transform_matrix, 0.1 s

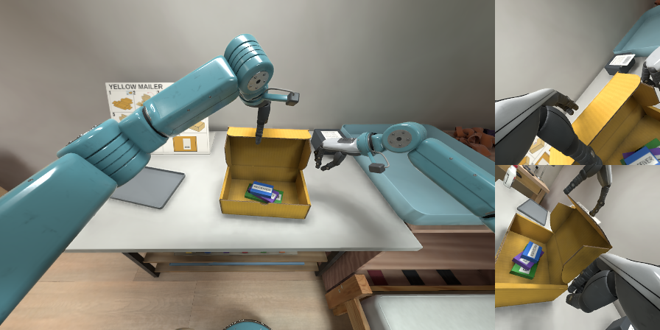R 549 -251 1050, 14 15 -98, 70 69 20, 3, tips 15 36 125, 21 52 126, 4 56 125. L 572 -42 1178, 8 -1 -100, -97 21 -8, 92, tips 15 6 125, 21 -100 125, 4 -100 126. Base. Head 0 42. Camera 133 0 1428, 74 0 -67, 0 -100 0
right matrix: -0.701 0.699 0.142 0.549 0.713 0.686 0.146 -0.251 0.005 0.204 -0.979 1.050; gripper: 0.003; thumb: 0.015 0.036 0.125; index: 0.021 0.052 0.126; middle: 0.004 0.056 0.125
left matrix: -0.212 -0.974 0.078 0.572 -0.977 0.212 -0.012 -0.042 -0.004 -0.079 -0.997 1.178; gripper: 0.092; thumb: 0.015 0.006 0.125; index: 0.021 -0.100 0.125; middle: 0.004 -0.100 0.126
base: 0.000 0.000 0.000
head: -0.001 0.734

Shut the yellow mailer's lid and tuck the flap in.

right matrix: -0.727 0.673 0.138 0.560 0.687 0.711 0.150 -0.245 0.003 0.204 -0.979 1.048; gripper: 0.000; thumb: 0.015 0.041 0.125; index: 0.021 0.051 0.126; middle: 0.004 0.051 0.125
left matrix: -0.213 -0.975 0.064 0.586 -0.977 0.213 -0.015 -0.043 0.001 -0.065 -0.998 1.162; gripper: 0.091; thumb: 0.015 0.007 0.125; index: 0.021 -0.100 0.126
head: 0.001 0.735
